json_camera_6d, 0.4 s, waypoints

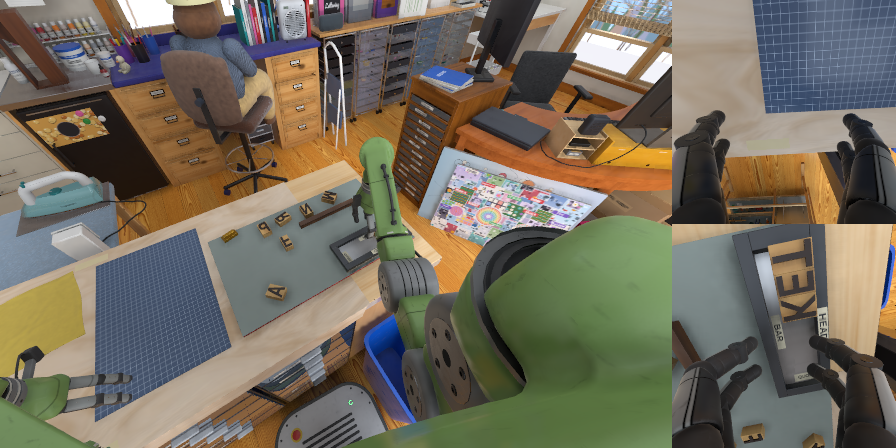R 97 4 790, 0 68 74, 38 68 -62, 57, tips 18 -36 147, 18 36 147, -18 35 146, -18 -35 146. L -499 362 497, 0 62 78, 90 -34 27, 126, tips 18 74 147, 18 -74 147, -18 -74 147, -18 74 147. Base. Head -26 51. Camera 703, 0 -62 -78
{"right": {"position": [0.097, 0.004, 0.790], "rotation": [0.925, -0.278, 0.259, 0.380, 0.682, -0.625], "gripper": 0.057, "thumb": [0.018, -0.036, 0.147], "index": [0.018, 0.036, 0.147], "middle": [-0.018, 0.035, 0.146], "ring": [-0.018, -0.035, 0.146]}, "left": {"position": [-0.499, 0.362, 0.497], "rotation": [-0.436, -0.703, 0.562, 0.900, -0.340, 0.272], "gripper": 0.126, "thumb": [0.018, 0.074, 0.147], "index": [0.018, -0.074, 0.147], "middle": [-0.018, -0.074, 0.147], "ring": [-0.018, 0.074, 0.147]}, "base": [0.000, 0.000, 0.000], "head": [-0.451, 0.896]}

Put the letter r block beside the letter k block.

{"right": {"position": [-0.029, -0.027, 0.811], "rotation": [0.986, 0.163, 0.036, -0.101, 0.757, -0.646], "gripper": 0.056, "thumb": [0.018, -0.037, 0.147], "index": [0.018, 0.037, 0.147], "middle": [-0.018, 0.035, 0.146], "ring": [-0.018, -0.035, 0.147]}, "left": {"position": [-0.499, 0.361, 0.497], "rotation": [-0.436, -0.702, 0.563, 0.900, -0.340, 0.273], "gripper": 0.126, "thumb": [0.018, 0.074, 0.147], "index": [0.018, -0.074, 0.147], "middle": [-0.018, -0.074, 0.147], "ring": [-0.018, 0.074, 0.147]}, "base": [0.000, 0.000, 0.000], "head": [-0.451, 0.896]}
